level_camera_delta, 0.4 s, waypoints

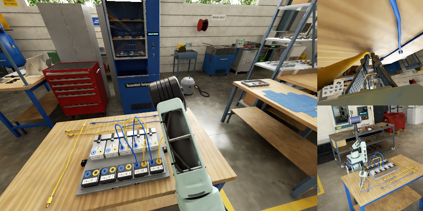R 202 646 697, 46 71 53, -75 0 66, 11. Base. Head -12 33. Camera 670, 0 55 83, 100 0 0

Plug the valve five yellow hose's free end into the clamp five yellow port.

R502501503500500500489
